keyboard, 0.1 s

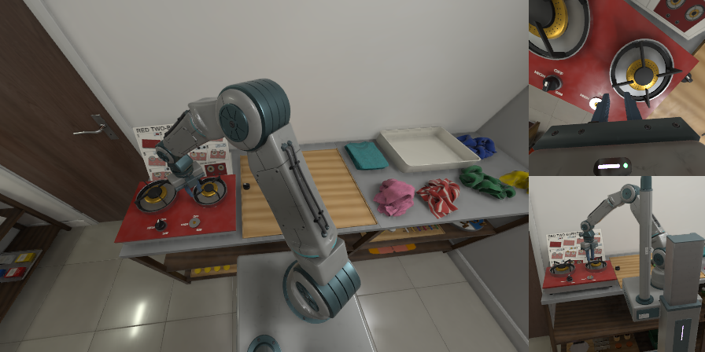R -277 582 396, -1 100 0, 74 1 68, 26. Base. Camera 759, 0 78 63, 100 0 0

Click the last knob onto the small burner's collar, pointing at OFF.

> d16 r1 w12 q4
